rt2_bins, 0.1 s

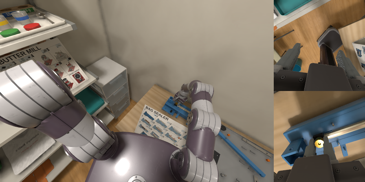R 557 -246 92, -1 0 -100, -60 -80 0, 22. L 172 411 391, 0 1 -100, 48 -88 0, 94. Base. Camera 14 17 905, 59 13 -80, 22 -97 0

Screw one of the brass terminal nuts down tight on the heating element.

0 128 128 128 127 129 84 254 128 128 128 128 128 128 0 128 128 128
